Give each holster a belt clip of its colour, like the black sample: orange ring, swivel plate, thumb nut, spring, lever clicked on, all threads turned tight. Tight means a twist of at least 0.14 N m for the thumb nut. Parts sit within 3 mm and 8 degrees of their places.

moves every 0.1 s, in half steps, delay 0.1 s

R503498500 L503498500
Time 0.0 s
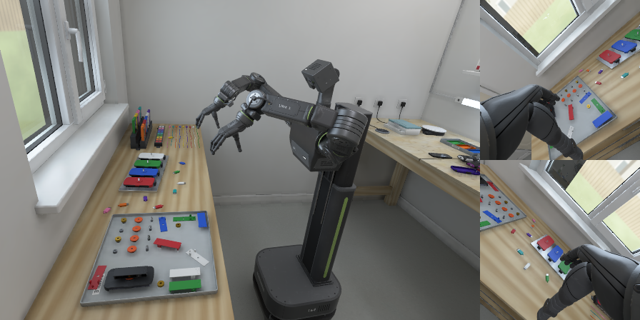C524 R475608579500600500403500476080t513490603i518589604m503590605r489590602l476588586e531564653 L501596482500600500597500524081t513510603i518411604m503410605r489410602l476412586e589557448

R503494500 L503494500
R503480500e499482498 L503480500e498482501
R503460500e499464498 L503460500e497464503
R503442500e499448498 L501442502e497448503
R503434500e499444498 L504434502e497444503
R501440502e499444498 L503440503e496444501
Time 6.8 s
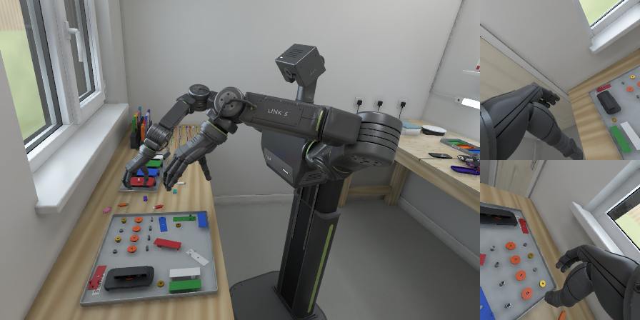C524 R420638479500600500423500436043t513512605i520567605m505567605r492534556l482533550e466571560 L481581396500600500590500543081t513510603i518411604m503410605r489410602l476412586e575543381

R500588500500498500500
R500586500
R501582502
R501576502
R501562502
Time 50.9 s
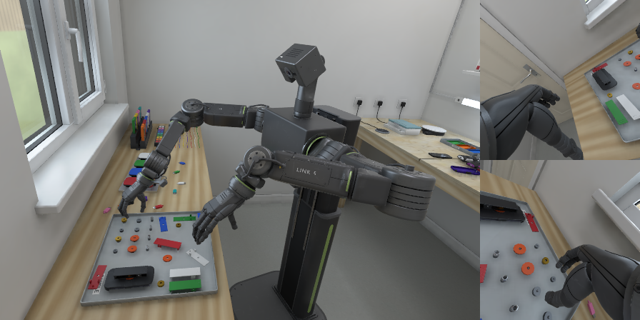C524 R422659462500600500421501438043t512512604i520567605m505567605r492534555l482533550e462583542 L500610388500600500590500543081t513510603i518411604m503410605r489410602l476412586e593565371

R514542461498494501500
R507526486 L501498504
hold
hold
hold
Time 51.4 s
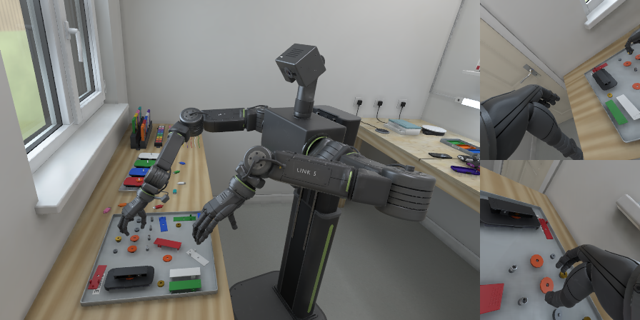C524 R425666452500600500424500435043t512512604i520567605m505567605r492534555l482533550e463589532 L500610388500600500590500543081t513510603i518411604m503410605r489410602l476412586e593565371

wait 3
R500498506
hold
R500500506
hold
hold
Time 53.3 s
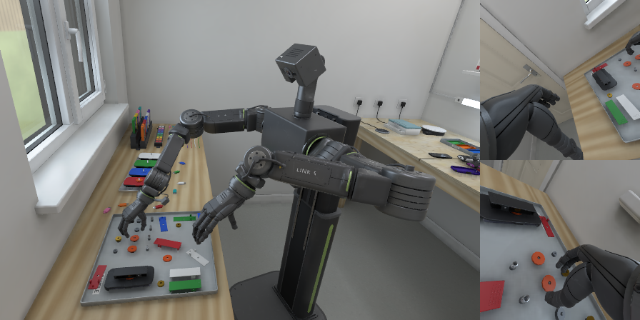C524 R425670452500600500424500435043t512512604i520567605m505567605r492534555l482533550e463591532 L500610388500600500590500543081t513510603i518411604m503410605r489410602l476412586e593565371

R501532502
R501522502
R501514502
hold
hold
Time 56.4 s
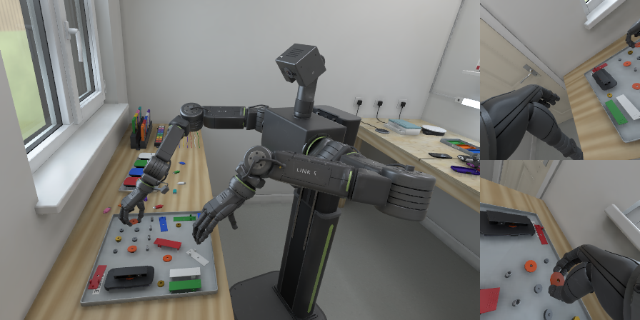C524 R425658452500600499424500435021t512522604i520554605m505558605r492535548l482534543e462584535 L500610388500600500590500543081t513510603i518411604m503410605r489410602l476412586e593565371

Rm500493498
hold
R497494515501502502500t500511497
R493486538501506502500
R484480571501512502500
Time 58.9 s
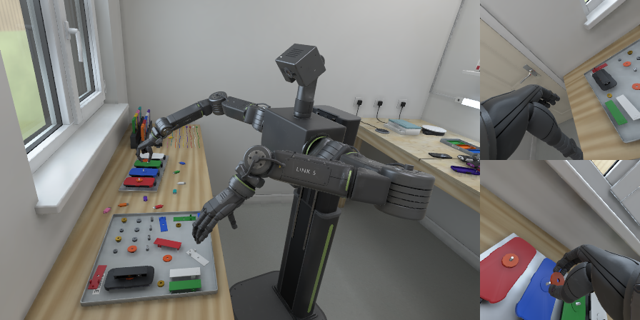C524 R398654571501600500400501502021t512523604i520554605m505558606r492536547l482535543e487583597 L500610388500600500590500543081t513510603i518411604m503410605r489410602l476412586e592565371

R471532635501524502500m501492497
R477538609501520502500
R484538574501514502500
R491528539
R497516515
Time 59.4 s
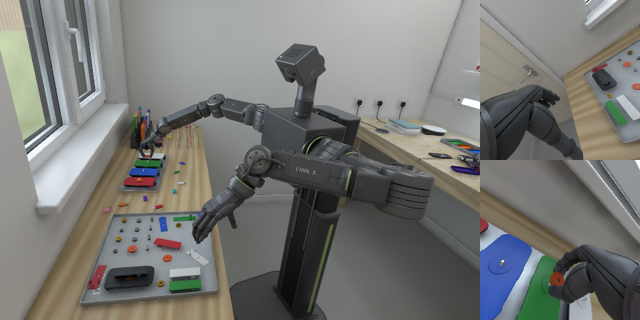C524 R394661595500600500401500517021t512522604i520554605m506558605r492536547l482535543e485586596 L499610388500600500590500543081t513510603i518411604m503410605r489410602l476412586e592565371

hold
hold
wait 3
R503498497
R503498495t502511497i499497499m499492497
hold
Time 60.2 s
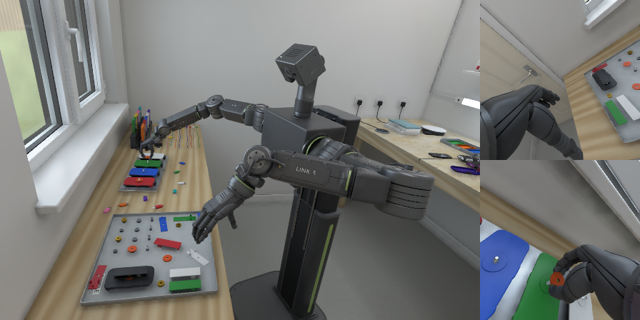C524 R393663596500600500401500517021t512522604i520554605m506558605r492536547l482535543e484587594 L500610388500600500590500543081t513510603i518411604m503410605r489410602l476412586e592565371

hold
hold
hold
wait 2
Rt499511497
hold
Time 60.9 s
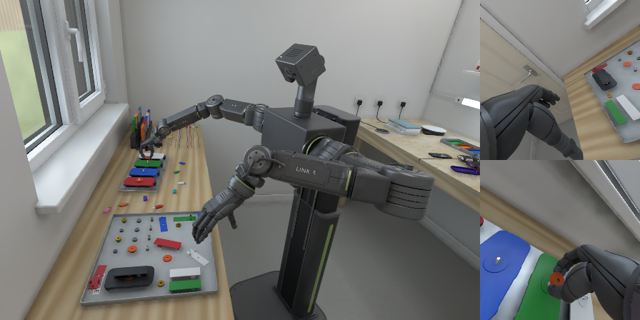C524 R393663595500600500401500517021t513522604i520555605m506557605r492536547l482535543e484587594 L500610388500600500590500543081t513510603i518411604m503410605r489410602l476412586e592565371

hold
R504502499
R504506499
R504510499
R503512500
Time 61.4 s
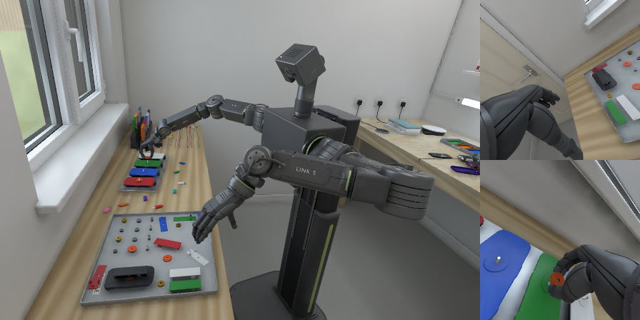C524 R393663595500600500401500517021t513522604i520554605m506557605r492536547l482535543e484587594 L500610388500600500590500543081t513510603i518411604m503410605r489410602l476412586e592565371

R503512500
R503512500
R503510500
hold
R502502499
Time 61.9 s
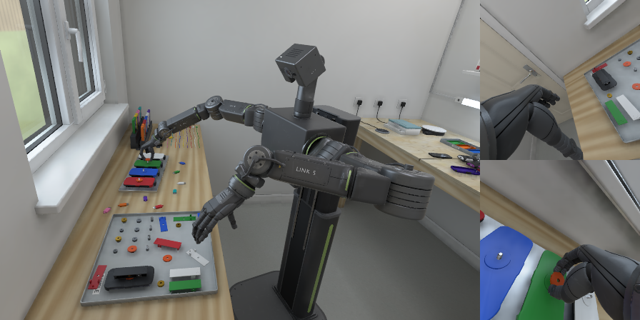C524 R394666595500600500401500517021t513522604i520554605m506557605r492536547l482535543e483588594 L500610388500600500590500543081t513510603i518411604m503410605r489410602l476412586e592565371

R502502499
hold
hold
hold
R503504500
R503506500
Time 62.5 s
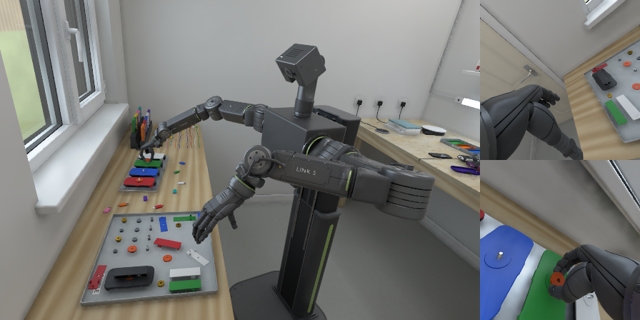C524 R393667595500600500401500517021t512522604i520554605m506557605r492536547l482535543e483588593 L500610388500600500590500543081t513510603i518411604m503410605r489410602l476412586e592565371

R503510500
R503498500
hold
Rt501507498i500497499m499496499
Rt501503500i500497500
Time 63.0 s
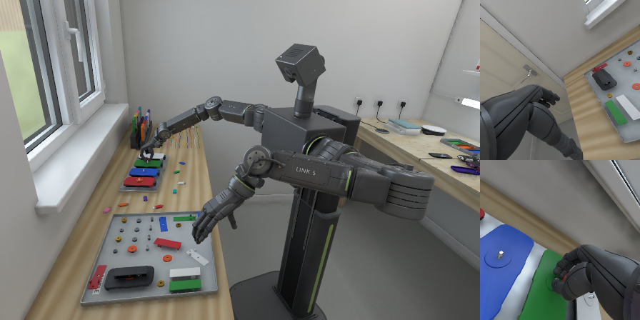C524 R393667595500600500401500517006t512532602i519552604m505550603r492536547l482535543e483589593 L499610388500600500590500543081t513510603i518411604m503410605r489410602l476412586e592565371

hold
Rt501502500i500498500m500499500
Rt501502500i500498500m500498501r499501499
Rt499492503i501504502m501504503r500500501l500500501
Rt499497503i501500502m501499502r500498508l500498507
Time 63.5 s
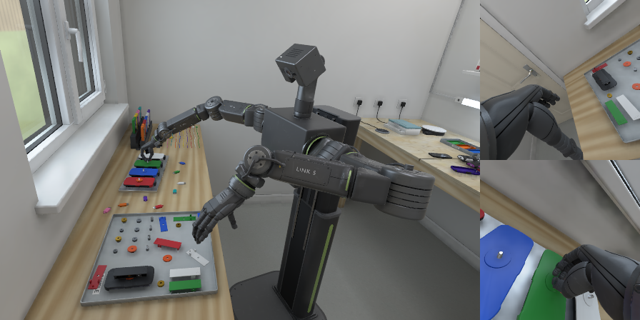C524 R393667595500600500401500517001t514535602i519548604m505549604r492536547l482535543e483588593 L500610388500600500590500543081t513510603i518411604m503410605r489410602l476412586e592565371

Ri500498501m500497501
Rt500504501i500494500m500495500r500499506
R504490499t500505500i500494500m500495500
R504478499i500495500m500497500
R502464499t500493499i500507499m500506499
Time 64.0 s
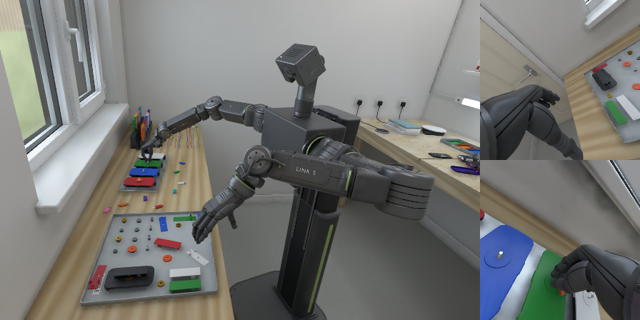C524 R394666595500600500401500517000t513533605i520545606m505547606r492534555l482533550e483588593 L500610388500600500590500543081t513510603i518411604m503410605r489410602l476412586e592565371

R502450499t500484498i500516500m500514498
R503442500t500481500i501519500m500518500
R503438500t500485500i500515499m500514500
R503448500i499508499
Rt500497500i499503500m500502500
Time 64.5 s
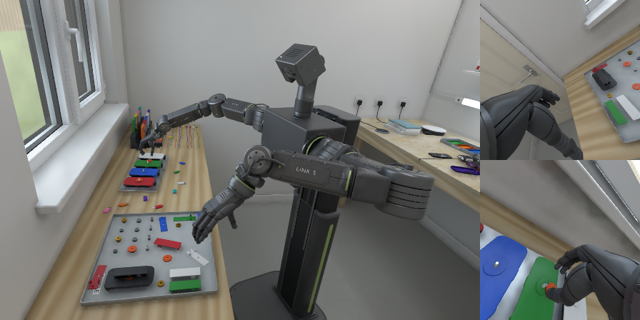C524 R394656595500600500401500517037t513515604i520564605m505565605r492534556l482533550e486585596 L500610388500600500590500543081t513510603i518411604m503410605r489410602l476412586e592565371

hold
hold
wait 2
R503496497497502500500
R502496493490506501500
R501494486483510501500
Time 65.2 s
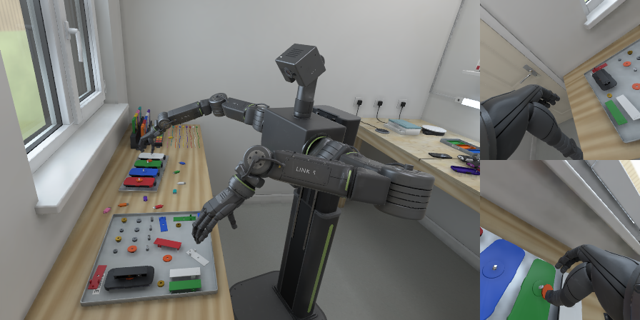C524 R394654595500600500402500517040t513513604i520565606m505565605r492534556l482533550e487585598 L500610388500600500590500543081t513510603i518411604m503410605r489410602l476412586e592565371

R499494480471516503500
R497490471461522504500
R493484467450530506500
R489478462439536505500
R485470460429542506500e503496503
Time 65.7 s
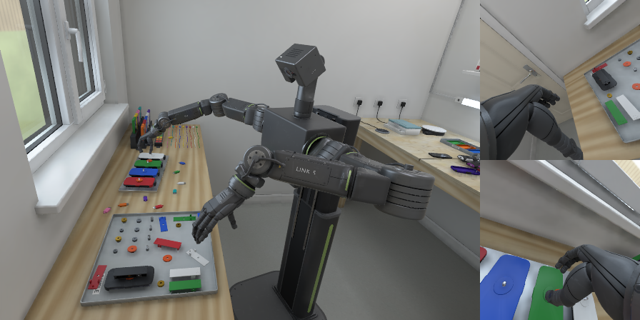C524 R392652590497598480404503529040t513513604i520565606m505565605r492534556l482533550e488585598 L500610388500600500590500543081t513510603i518411604m503410605r489410602l476412586e592565371

R480460462419548506500e501496502
R474448467411556507500e503496503
R468436475403562507500e504500505
R464426486395568506500e507502505
R459416501386572505500e508500506
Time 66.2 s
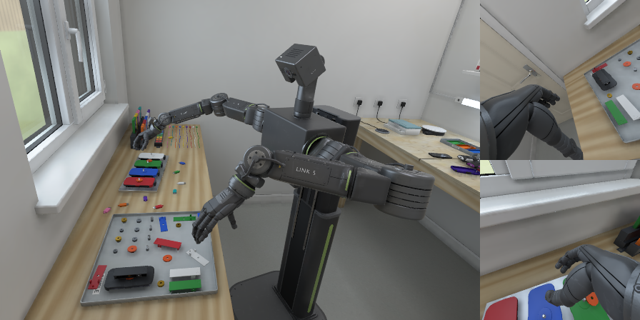C524 R387644582476572434419522554040t513513604i520565606m505565605r492534556l482533550e488585599 L500610388500600500590500543081t513510603i518411604m503410605r489410602l476412586e592565371

R457412521379578503500
R457410542374582503500
R461414565368584500500
R466420584362586499500e508500509
R476432602358586497500e509498508
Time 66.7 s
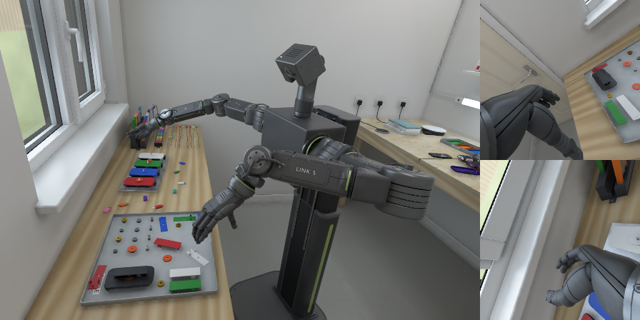C524 R376624586433505426449569551040t513513604i520565606m505565605r492534556l482533550e490585600 L500610388500600500590500543081t513510603i518411604m503410605r489410602l476412586e592565371

R485448615356588497500e508498506
R497466623354586496500e509500508
R507488623353584494500e508502506
R519506615350582494500e508504506
R528524607347582494500e508502506
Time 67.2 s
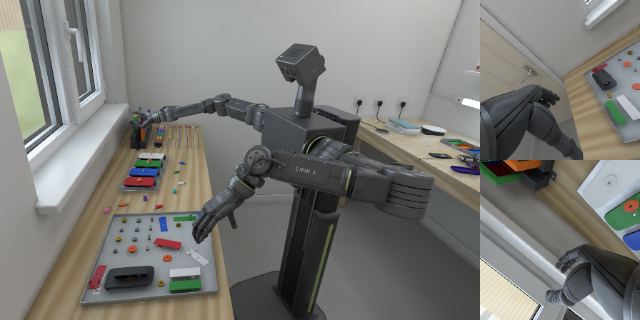C524 R372613612407464500464593488040t513513604i520565606m505565605r492534556l482533550e492585602 L500610388500600500590500543081t513510603i518411604m503410605r489410602l476412586e592565371

R538548597341586489500
R534560571338590486500
R521558534344590486500
R509550498353590488500
R505542472365588489500
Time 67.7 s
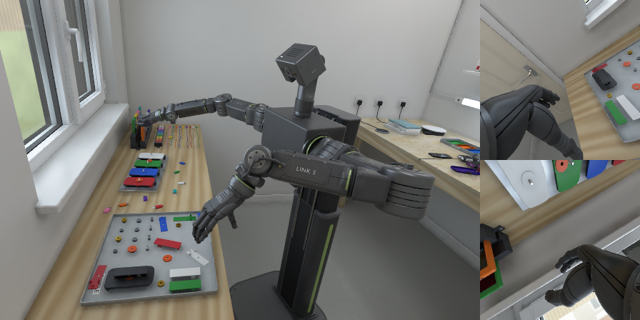C524 R379624632431515571441545433040t513513604i520565606m505565605r492534556l482533550e492585601 L500610388500600500590500543081t513510603i518411604m503410605r489410602l476412586e592565371

R505538456373586490500
R507532447384582491500
R507528441394578490500
R508524438404574490500
R508520438416568491500
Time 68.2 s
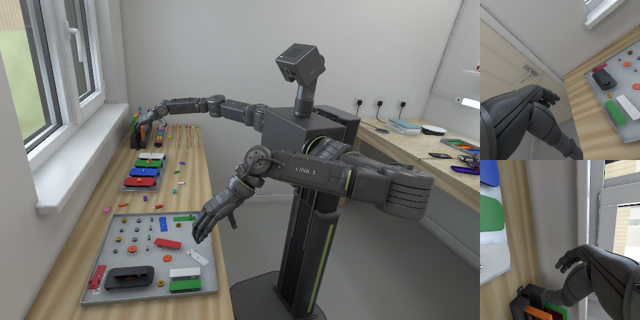C524 R381634624476580555407498462040t513513604i520565606m505565605r492534556l482533550e484586594 L499610388500600500590500543081t513510603i518411604m503410605r489410602l476412586e592565371

R507514441426560490500
R508510448438552489500
R508508457450542490500
R507506465462532493500
R505502475474524494500
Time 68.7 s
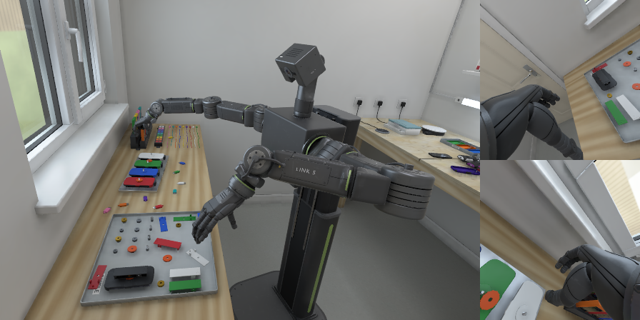C524 R382639611497599512400496506040t513513604i520565606m505565605r492534556l482533550e479587588 L500610388500600500590500543081t513510603i518411604m503410605r489410602l476412586e592565371

R505500485485514497500
R503498492
R503498497497502500500
hold
hold
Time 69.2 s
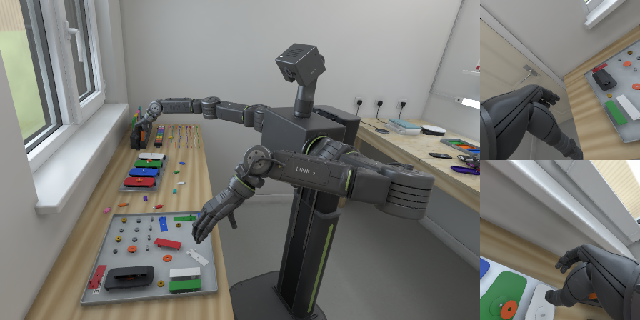C524 R383639607500600500401500517040t513513604i520565606m505565605r492534556l482533550e478587587 L500610388500600500590500543081t513510603i518411604m503410605r489410602l476412586e592565371

hold
R504506499
R504516499
R504524499
R504524499
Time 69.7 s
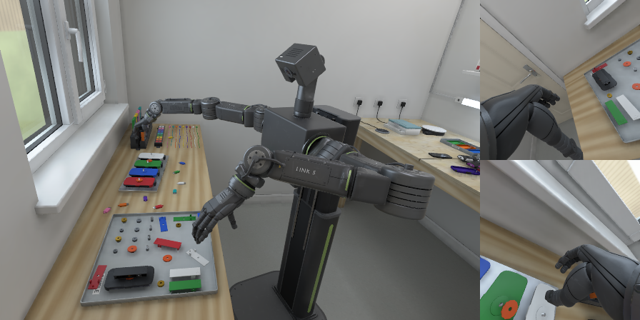C524 R383641607500600500401500517040t513513604i520565606m505565605r492534556l482533550e477587587 L500610388500600500590500543081t513510603i518411604m503410605r489410602l476412586e592565371

R504518499
hold
hold
hold
hold
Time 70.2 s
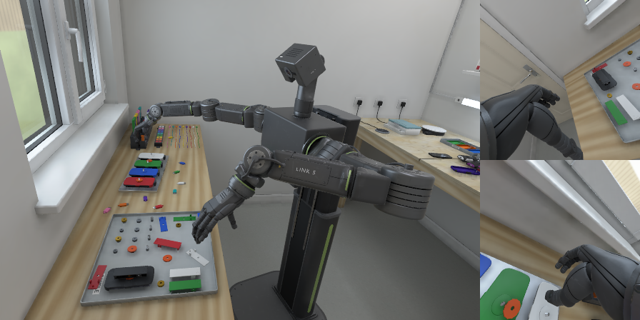C524 R383644607500600500401500517040t513513604i520565606m505565605r492534556l482533550e477589586 L500610388500600500590500543081t513510603i518411604m503410605r489410602l476412586e592565371

Rt500499500i500501500
Rt500494501i499507501m499492497
Rt500486501i496516501m499479484
Rt500481499i495520498m500474468
Rt500483498i494515497m500482464
Rm501493476
Rm500499491
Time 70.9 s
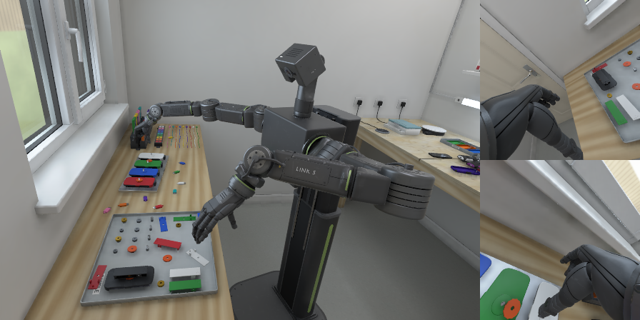C524 R383644607500600500401500517057t513492604i514586605m505537569r492534556l482533550e477589586 L500610388500600500590500543081t513510603i518411604m503410605r489410602l476412586e592565371

Rm500500497
hold
R513496494501504502500t500505501i500494501
R531496484503514500500t500509500i500489495
R549508474501520502500t500512495i500488491
R558526469500524500500t500513489i500491488
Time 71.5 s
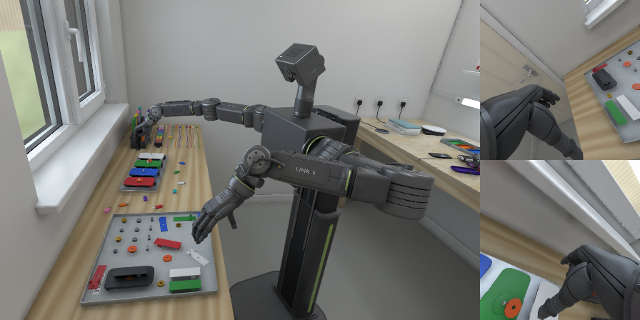C524 R384644607500600501402500519051t513495604i512580606m505537563r492534556l482533550e480588589 L499610388500600500590500543081t513510603i518411604m503410605r489410602l476412586e592565371

R553546470498520501500t500511488i501492490
R539558478498516501500t500507492i500497495
R525564486t500503496i500497498
R515562493499506498500t500503498i500498499
R510554497t500501500i501495499m500500499r500500499
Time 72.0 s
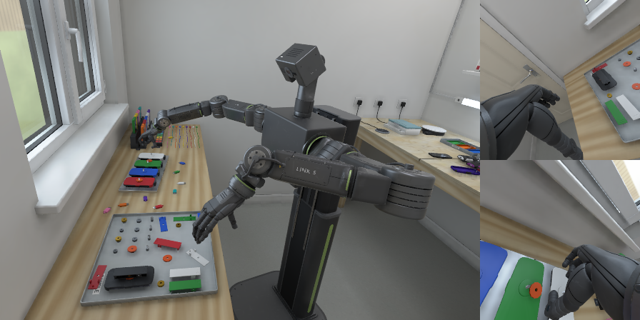C524 R393653602499600501405499532029t513510591i513568592m505537563r492534556l482533550e487587598 L500610388500600500590500543081t513510603i518411604m503410605r489410602l476412586e592565371

R507542496t500501500i500499500r499500500
R506528498t500501500r499500500
Rr500500501
hold
hold
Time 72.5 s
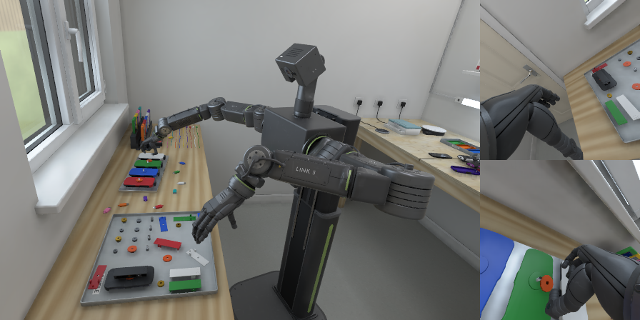C524 R394662601500600501406500533026t513513591i513566592m505537562r491534555l482533550e486590596 L500610388500600500590500543081t513510603i518411604m503410605r489410602l476412586e592565371

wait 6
R500508500
R498520501
R498534501498500501500
R497544500
R500544500
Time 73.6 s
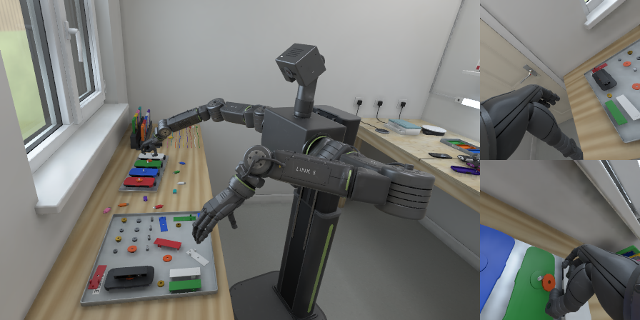C524 R393665601500600500406500533026t513513591i513566592m505537562r492534556l482533550e485591595 L500610388500600500590500543081t513510603i518411604m503410605r489410602l476412586e592565371

R502538499
R503524500
R503516500
hold
hold
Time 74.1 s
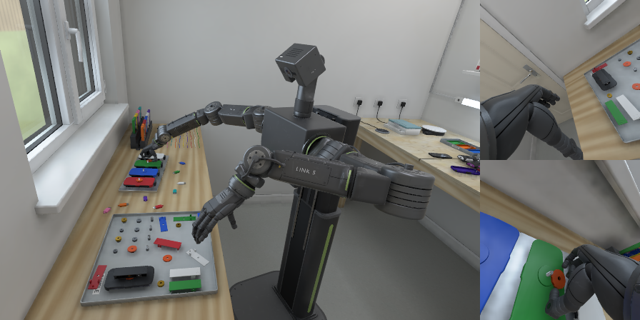C524 R393672601500600500406500533026t513513591i513566592m505537562r492534556l482533550e483595592 L500610388500600500590500543081t513510603i518411604m503410605r489410602l476412586e592565371

hold
Rt500502500i500497500
Rt501505500i501495500
hold
Ri501495500
Ri500495500
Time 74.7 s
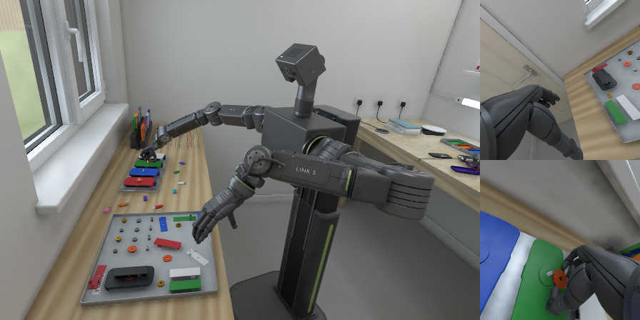C524 R393673601500600500406500533020t514517591i514562591m505537562r492534556l482533550e483595591 L500610388500600500590500543081t513510603i518411604m503410605r489410602l476412586e592565371

Rt500501500i500495500
Rt500503500i500495501
Rt500504500i500495501
Rt500500499i500499500r500500499
Rt500502499i500497498m500500499r500500498l501500499
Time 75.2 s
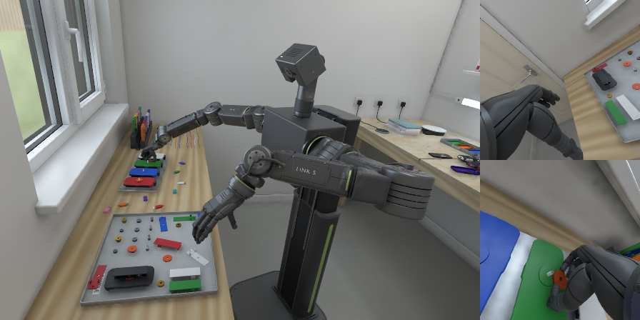C524 R393672601500600500406500533015t514519591i514556592m505537562r492534556l482533550e483595592 L500610388500600500590500543081t513510603i518411604m503410605r489410602l476412586e592565371

Rm500500497r500500497l501500498
R503494500t501504499i501496498
R503486500m500500497r500500498l500500498
R503474500t500503499m500500497r500500498l500500498
R502466499r500500498
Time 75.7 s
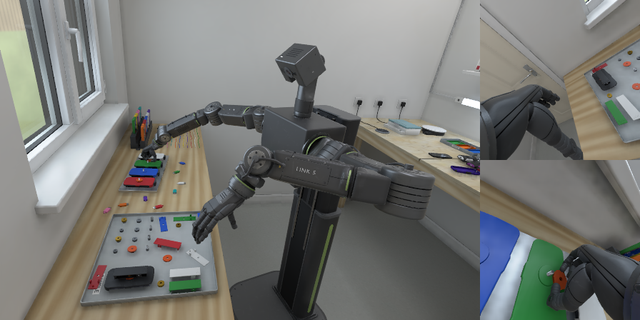C524 R393672601500600500406500533013t515520590i515556591m505537559r492534553l482533548e483595592 L500610388500600500590500543081t513510603i518411604m503410605r489410602l476412586e592565371

R502464499
R503466500r500501498l500501499
R504466499
R502466499
R502474499
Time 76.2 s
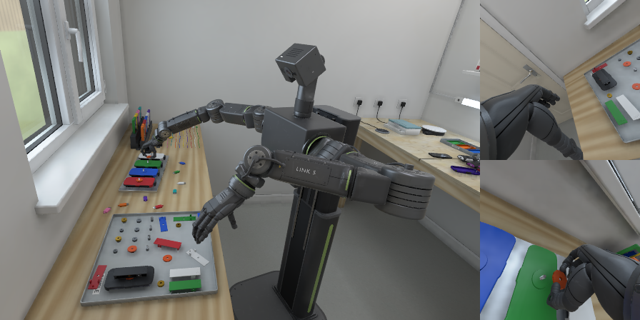C524 R393666601500600500406500533013t515521591i515556592m505537556r492534550l482534546e485592594 L500610388500600500590500543081t513510603i518411604m503410605r489410602l476412586e592565371

hold
hold
hold
hold
R502490490500504500500
R503486482500508500500
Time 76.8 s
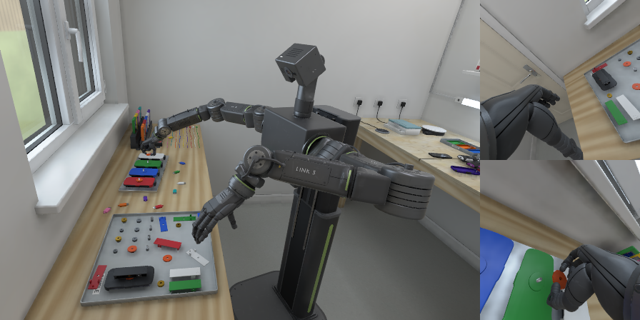C524 R393663601500600500406500533013t515521591i515556592m505537556r492535550l482534545e485591595 L499610388500600500590500543081t513510603i518411604m503410605r489410602l476412586e592565371

R502496472500512500500
R502510469502512499500
R502518475502510499500
R503518485
R503512495
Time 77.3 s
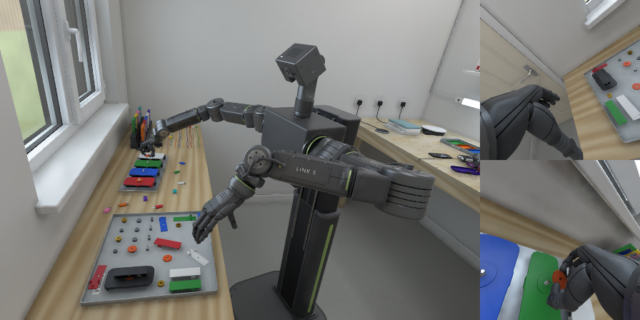C524 R393663596500600500408500540013t515521591i515556592m505537556r492535550l482534545e484591594 L500610388500600500590500543081t513510603i518411604m503410605r489410602l476412586e592565371

hold
hold
hold
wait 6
R503502500
R503506500500500503500
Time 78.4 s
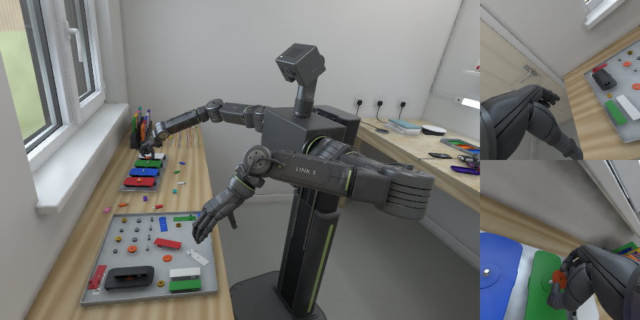C524 R393665596500600500409500541013t515521591i515556592m505537556r492535550l482534545e484591594 L500610388500600500590500543081t513510603i518411604m503410605r489410602l476412586e592565371

R502512499
R502512499
R502514499
R503512500
R503508500
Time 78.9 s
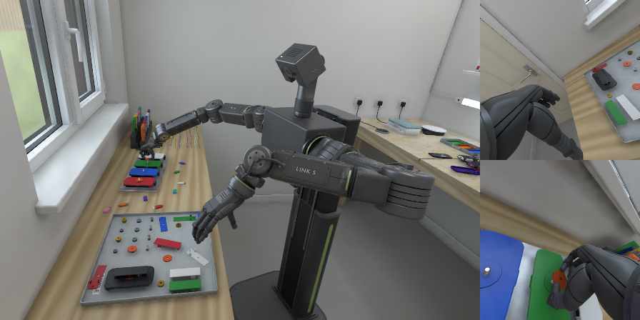C524 R393667596499600500409499541013t515521591i515556592m505537556r492535550l482534545e483592593 L500610388500600500590500543081t513510603i518411604m503410605r489410602l476412586e592565371

R503504500
R503502500t499501499i501495498m500500499
R503502500
R503502500
hold
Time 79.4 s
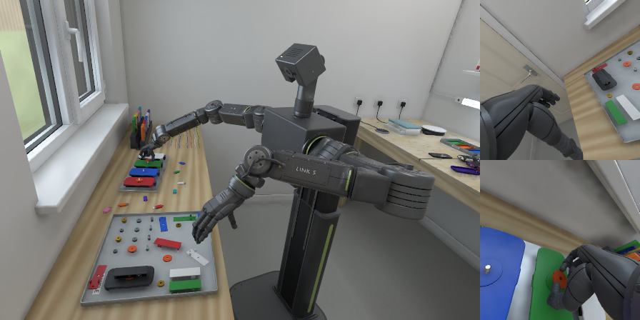C524 R393669596499600500409499541013t514521590i515556592m505537556r492535550l482534545e483593592 L500610388500600500590500543081t513510603i518411604m503410605r489410602l476412586e592565371

R503502500
R503504500
R503506500
R503508500
R502510499e491500489
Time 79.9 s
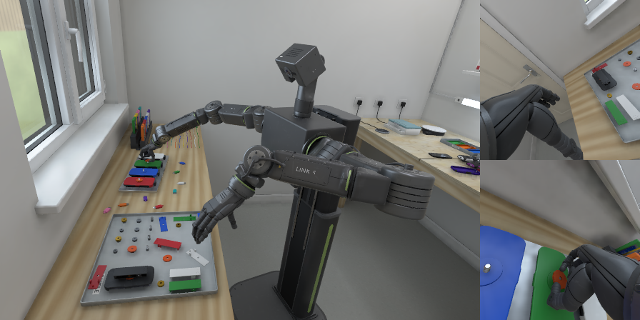C524 R393670596499600500409499541013t514521590i515556592m505537556r492535550l482534545e483593592 L499610388500600500590500543081t513510603i518411604m503410605r489410602l476412586e592565371

R502512499t499501500i500496498
Ri500498499
R503504500t500499500i500501500
hold
R503500500t500498499i500502500
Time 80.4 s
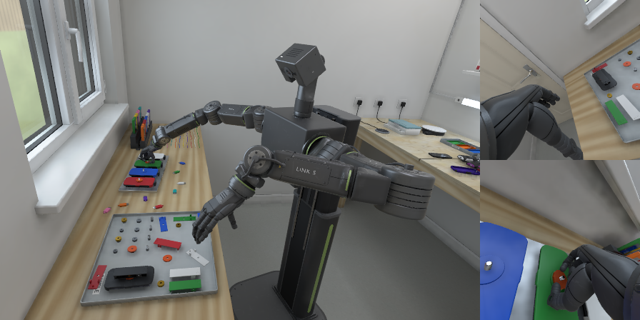C524 R393672596499600500409499541014t514521591i515557591m505537556r492535550l482534545e482594591 L500610388500600500590500543081t513510603i518411604m503410605r489410602l476412586e592565371

Rt500497500i500503500
Rt500495500i500505500
Rt499495500i499506500m500500503r500500502l500500501
Rt499497500m500500505r500499504l500500502
Rm500500505l500500502
